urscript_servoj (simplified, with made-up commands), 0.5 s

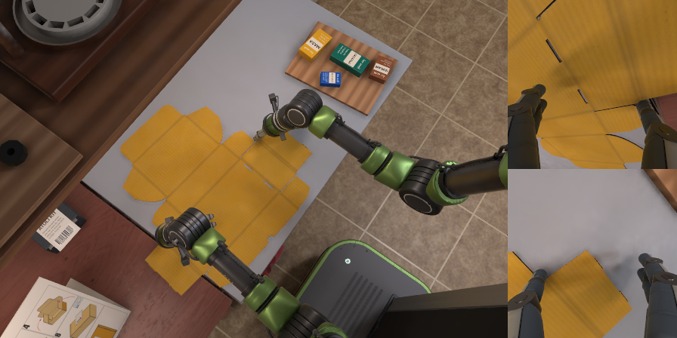R joints 0 8 88 17 -69 120, 572 -231 778, 7 -29 -96, -61 -77 19, 126, tips 0 -76 145, 12 74 147, -12 74 147. L joints -5 14 79 -20 -68 -113, 612 166 778, 7 -29 -95, 61 77 -19, 126, tips 0 76 145, 12 -74 147, -12 -74 147. Torso joints 637. Base. Camera 330 244 1994, 18 -26 -95, -81 -59 0
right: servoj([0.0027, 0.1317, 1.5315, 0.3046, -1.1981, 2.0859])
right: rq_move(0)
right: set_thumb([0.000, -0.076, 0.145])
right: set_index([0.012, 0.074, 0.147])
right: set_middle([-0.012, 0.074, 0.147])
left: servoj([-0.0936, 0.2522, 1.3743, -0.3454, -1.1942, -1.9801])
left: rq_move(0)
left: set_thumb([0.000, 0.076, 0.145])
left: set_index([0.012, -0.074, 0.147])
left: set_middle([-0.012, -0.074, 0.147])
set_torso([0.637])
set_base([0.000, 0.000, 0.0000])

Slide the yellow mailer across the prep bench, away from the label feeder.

right: servoj([0.0620, -0.0641, 1.7529, 0.3197, -1.2543, 2.0349])
right: set_thumb([0.000, -0.074, 0.146])
left: servoj([-0.1709, -0.0202, 1.7070, -0.3561, -1.2887, -1.9308])
left: rq_move(17)
left: set_thumb([0.000, 0.072, 0.146])
set_base([0.000, 0.000, -0.0002])
